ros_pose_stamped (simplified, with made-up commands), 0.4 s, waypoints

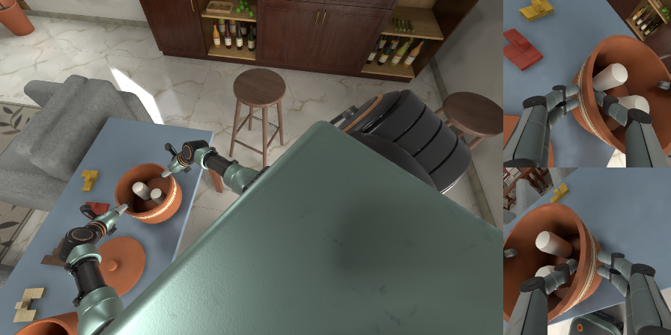R 617 -102 137, 52 42 -74, 24 -91 -35, 27, tips 0 -22 146, 12 23 146, -12 22 147. L 616 112 137, 52 -42 -75, -24 -91 34, 23, tips 0 20 146, 12 -20 147, -12 -20 147. Base. Camera 98 -47 915, 32 -34 -88, -73 -68 0
right_pose: {position: {x: 0.6174, y: -0.1017, z: 0.1369}, orientation: {x: -0.931, y: -0.065, z: -0.294, w: 0.206}}
right_gripper: {position: 0.0273}
right_thumb: {thumb_x: 0.0000, thumb_y: -0.0221, thumb_z: 0.1455}
right_index: {index_x: 0.0115, index_y: 0.0228, index_z: 0.1463}
right_middle: {middle_x: -0.0115, middle_y: 0.0217, middle_z: 0.1466}
left_pose: {position: {x: 0.6164, y: 0.1124, z: 0.1375}, orientation: {x: 0.932, y: -0.064, z: 0.293, w: 0.204}}
left_gripper: {position: 0.0228}
left_thumb: {thumb_x: 0.0000, thumb_y: 0.0201, thumb_z: 0.1459}
left_index: {index_x: 0.0115, index_y: -0.0198, index_z: 0.1470}
left_middle: {middle_x: -0.0115, middle_y: -0.0198, middle_z: 0.1470}
base: {forward: 0.0000, left: 0.0000, turn_left: 0.000}

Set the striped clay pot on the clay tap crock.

right_pose: {position: {x: 0.6174, y: -0.1017, z: 0.1329}, orientation: {x: -0.931, y: -0.064, z: -0.292, w: 0.208}}
right_gripper: {position: 0.0138}
right_thumb: {thumb_x: 0.0000, thumb_y: -0.0143, thumb_z: 0.1455}
right_index: {index_x: 0.0115, index_y: 0.0167, index_z: 0.1462}
right_middle: {middle_x: -0.0115, middle_y: 0.0140, middle_z: 0.1466}
left_pose: {position: {x: 0.6164, y: 0.1124, z: 0.1335}, orientation: {x: 0.932, y: -0.061, z: 0.298, w: 0.198}}
left_gripper: {position: 0.0058}
left_thumb: {thumb_x: 0.0000, thumb_y: 0.0107, thumb_z: 0.1459}
left_index: {index_x: 0.0115, index_y: -0.0105, index_z: 0.1470}
left_middle: {middle_x: -0.0115, middle_y: -0.0105, middle_z: 0.1470}
base: {forward: -0.0001, left: -0.0001, turn_left: -0.001}
